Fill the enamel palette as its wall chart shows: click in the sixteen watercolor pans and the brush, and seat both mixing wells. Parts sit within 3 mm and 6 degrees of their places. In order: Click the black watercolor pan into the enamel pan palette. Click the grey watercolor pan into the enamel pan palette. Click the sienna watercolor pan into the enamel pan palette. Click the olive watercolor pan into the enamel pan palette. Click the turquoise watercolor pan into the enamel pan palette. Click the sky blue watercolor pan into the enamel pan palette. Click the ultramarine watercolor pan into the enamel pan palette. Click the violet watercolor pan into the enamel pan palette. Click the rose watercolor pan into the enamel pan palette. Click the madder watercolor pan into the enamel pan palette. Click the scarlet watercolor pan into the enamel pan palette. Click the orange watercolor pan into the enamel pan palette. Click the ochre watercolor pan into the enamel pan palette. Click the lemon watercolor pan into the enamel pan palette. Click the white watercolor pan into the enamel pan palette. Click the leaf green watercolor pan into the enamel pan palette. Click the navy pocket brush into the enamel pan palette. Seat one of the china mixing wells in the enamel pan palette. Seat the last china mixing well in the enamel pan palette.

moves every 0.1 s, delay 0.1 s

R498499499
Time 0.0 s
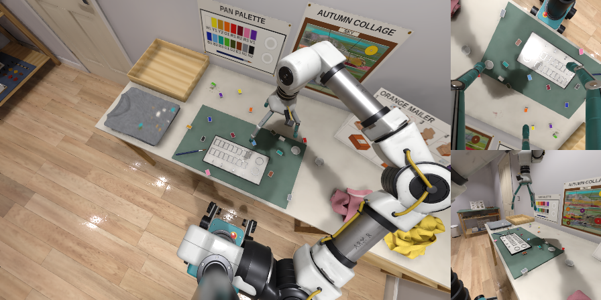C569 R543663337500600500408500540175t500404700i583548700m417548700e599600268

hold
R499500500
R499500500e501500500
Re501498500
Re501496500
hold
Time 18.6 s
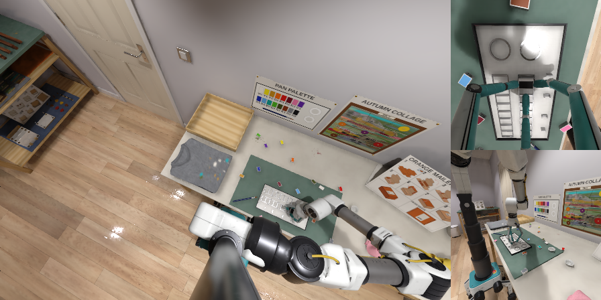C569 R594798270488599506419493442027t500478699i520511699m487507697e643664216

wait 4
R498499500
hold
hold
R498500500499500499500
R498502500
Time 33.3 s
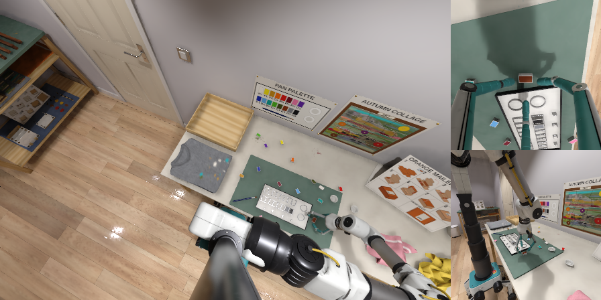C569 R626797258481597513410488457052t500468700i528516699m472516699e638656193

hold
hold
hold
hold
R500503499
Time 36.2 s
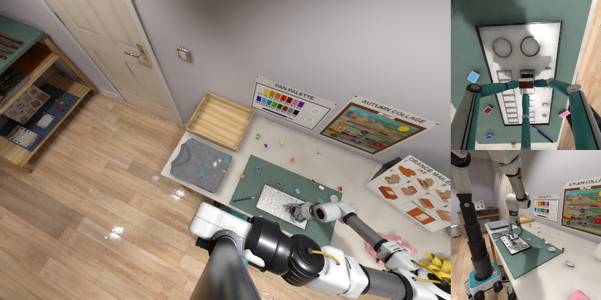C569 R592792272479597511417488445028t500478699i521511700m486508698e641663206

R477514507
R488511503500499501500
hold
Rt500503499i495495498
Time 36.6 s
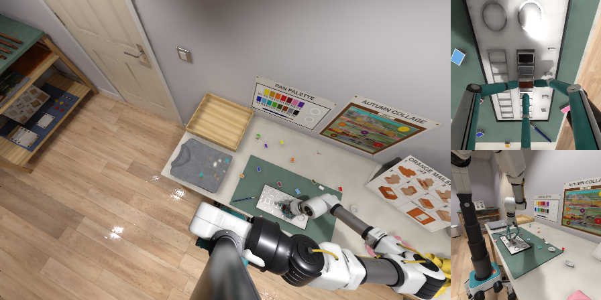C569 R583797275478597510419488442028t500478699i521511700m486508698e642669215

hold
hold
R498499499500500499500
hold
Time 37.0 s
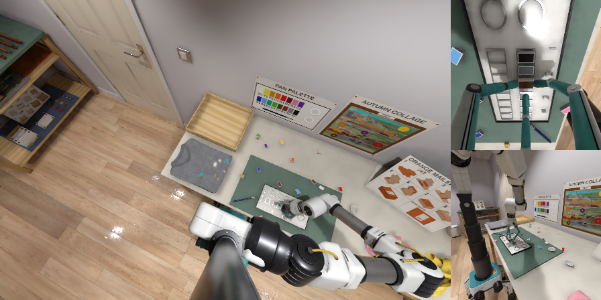C569 R583797275478597510419487442028t500478699i520511699m486508698e642669216

R499501499500500498500
R499503500500500498500
R499504500499500498500
R499504500t500503500i497496499
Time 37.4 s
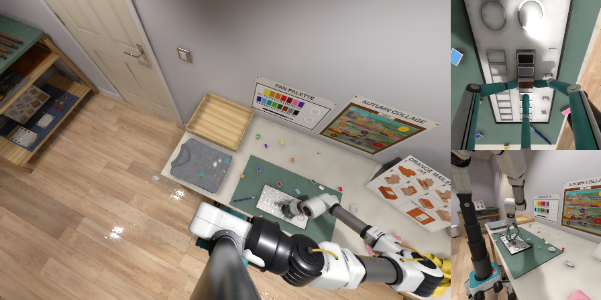C569 R583798275479597510419489442028t500478699i520511699m486508698e642670217

R499503499t500501500i499499500
R498502499t500499500i501500500
Ri501500500m499501500
R498498500t500498500i502501500m498501500
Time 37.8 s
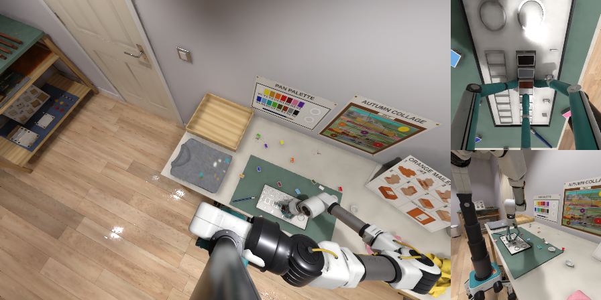C569 R583799275480598509419489442029t500477699i520512700m486508698e642671217

R499492500t500497500i502501500m497502500
R499488499t500499500m498501500
R501489498500500499500i500499500m495503501
R503494496499500498500t500502500i497498500m501500501
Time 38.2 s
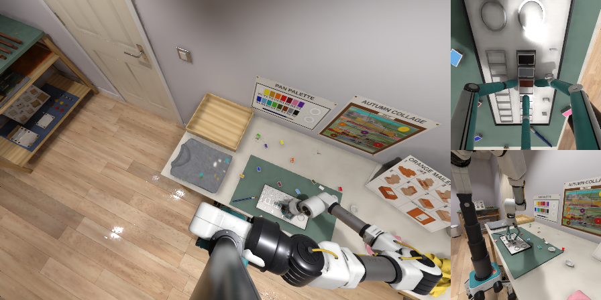C569 R583798275480598509419489442034t500474699i522513700m484509698e642670216

R503498497498500496500t500508500i492496500m506496501
R500501498497500494500t500511500i489494500m510494500
R498504500497500494500t500512500i489494500m504497500
R498507501498500495500t500505500i495497500m504498500
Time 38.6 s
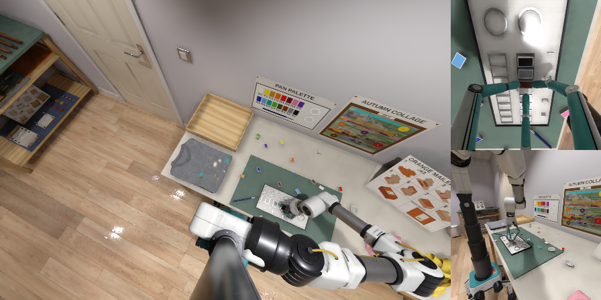C569 R585797274485599507419491442016t500484699i513508700m489506700e642670218

R499510500t500504500i496498500
R499512499i497497499m504498499
Rt500505499i494495498m507496497
R499511498
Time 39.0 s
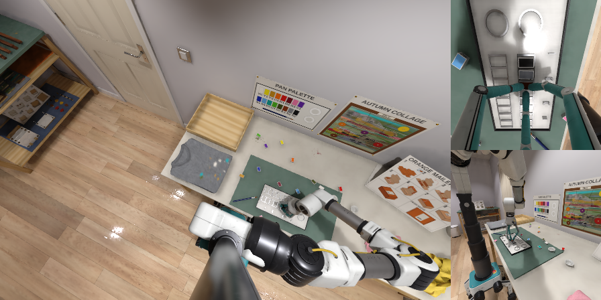C569 R585798275488599506418494443009t500489699i509507699m492505699e643671220

hold
hold
R496501497
R496494497499499501500
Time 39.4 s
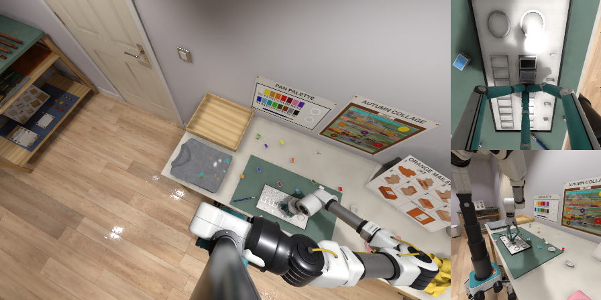C569 R586798275489599507418495443001t500492697i505504697m495502698e643672220

R499489500499498501500t500499501i501499501m500501500
R505486505499495501500t500496501i504502501m496503501
R519483516500487500500t500489502i511507502m488508502
R533483527500478500500t500496501i505503501m494504501e503486502
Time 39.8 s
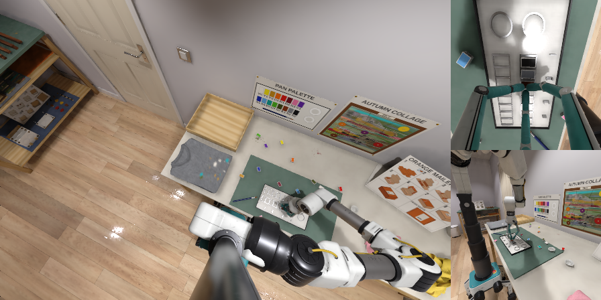C569 R586795275488599505421493440006t500489699i508504698m493504698e642670219

R549485539500469500500t500494500i507504501m493504501e503488510
R559489547500463500500t500491500i508505500m492505500e503492519
R566494552500459500500t500485500i513508500m487507500
R568497553500458500500t500487500i511507500m488507500
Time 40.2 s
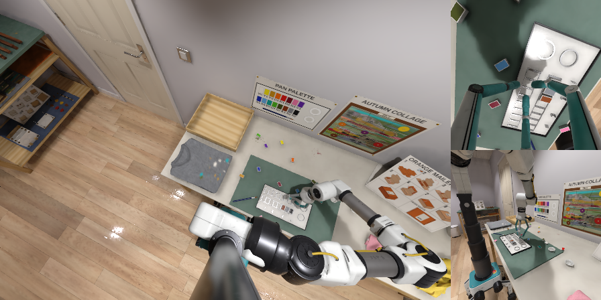C569 R606791290487599499451493413037t500475700i521512699m479512699e643666224

R568500553500458500500t500493500i507504500m493504500
R566502551500459500500
R556507544501464500500
R544511534501471500500
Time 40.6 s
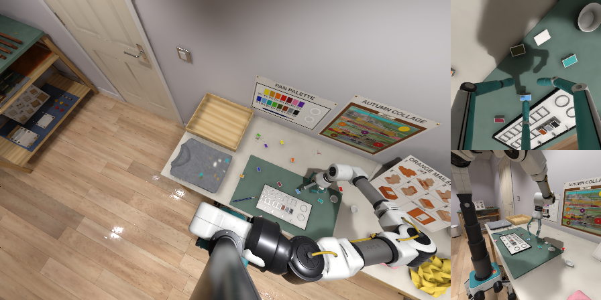C569 R628792307487599493496492400052t500468700i528516699m472516699e642670238

R528513521501481499500
R515512511
R505507504501496499500
hold
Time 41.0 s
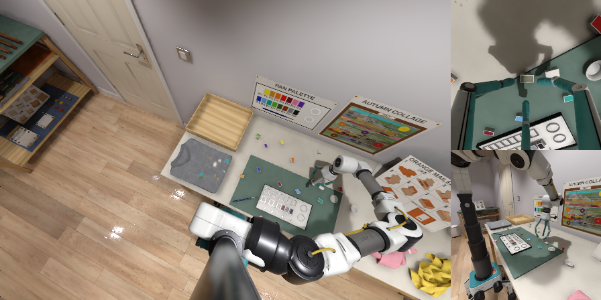C569 R635796312489599491512492401052t500468700i528516699m472516699e640673244

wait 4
R499499499
hold
hold
R499504498
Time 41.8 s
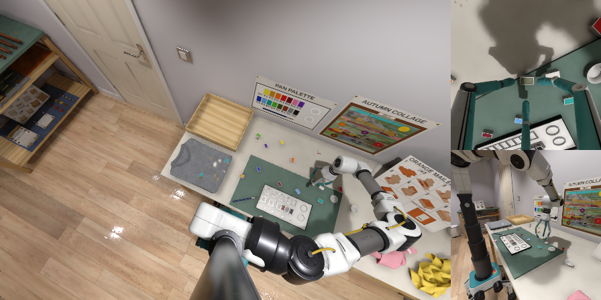C569 R636797312489599491513493401052t500468700i528516699m472516699e640673244

R499508496500499499500t500502500i498499500m502499500
R499511496t500504499i495497499m505497499
R498510498t500502500i498499500m502499500
R498507499t500506500i495497500m505497500
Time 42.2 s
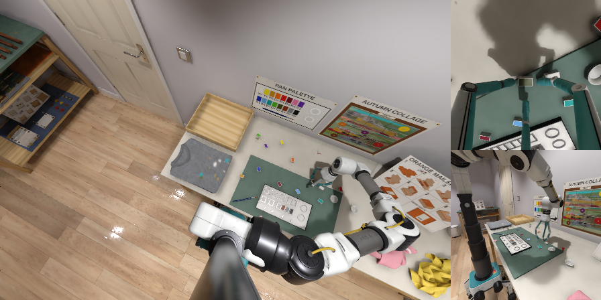C569 R636800311490599491513493401045t500470699i525515699m475514699e639675245

R498504499t500511500i492495500m508495500
R499502499t500503499i496497499m504498499
R499500499t500505498i492496498m508496498
Ri494495498
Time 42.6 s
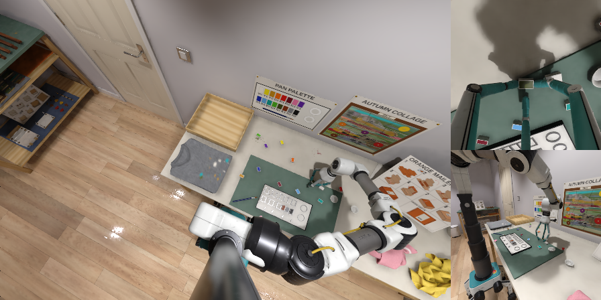C569 R636801311490599491514493401033t500477699i520512699m481511699e639676245

Rt500506499m506497499
hold
Ri496494499m501499500
R499495499
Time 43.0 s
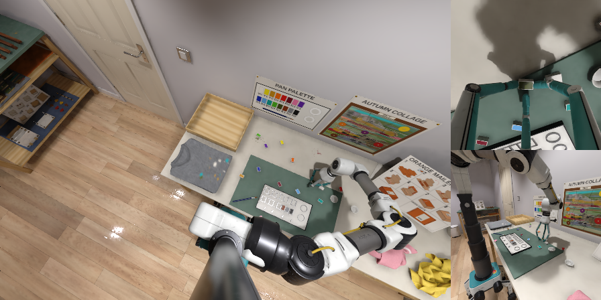C569 R636802311490599491514493401027t500478698i518512699m487508697e639676245

R498489499e502494499
R492481496500503500500e504489493
R483474490500508500500e507484484
R468473481500516500500e508482474
